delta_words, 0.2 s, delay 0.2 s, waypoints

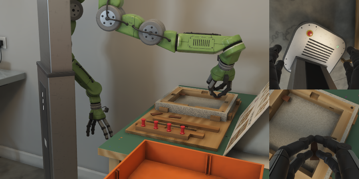R 360 386 1342, -4 85 52, 100 1 6, 0, tips 18 -6 146, 18 7 146, -18 11 147, -18 -11 147. L -179 737 1650, 12 98 -13, 76 -18 -62, 126, tips 18 74 147, 18 -74 147, -18 -74 147, -18 74 147. Base. Camera 1308, 1 28 96, 100 -2 0

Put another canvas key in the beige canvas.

R right 33 down 13 away 90 cw 24 tipright 1 open 1t500503499i500496498m500492497r500507497 L right 0 tipaway 0r500500500 B500500500
